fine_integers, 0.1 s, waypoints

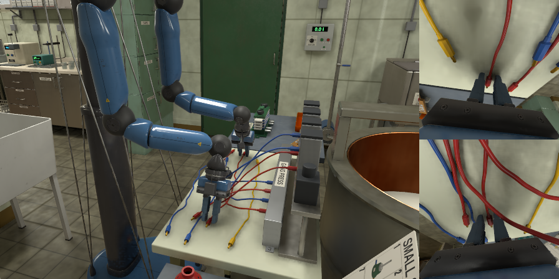R 398 -218 16, -2 -37 -93, 100 -3 0, 22. L 389 298 16, 0 38 -93, -100 0 0, 22. Base. Camera 646 -945 584, -30 88 -37, 95 32 0
39758,-21770,1637,20511,19840,-3986,2211,38863,29804,1642,-20088,20106,3943,2208,0,0,0

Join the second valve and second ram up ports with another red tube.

39694,-21804,1633,20520,19844,-3998,2211,38833,29878,1725,-20089,20110,3937,2208,-4,3,2
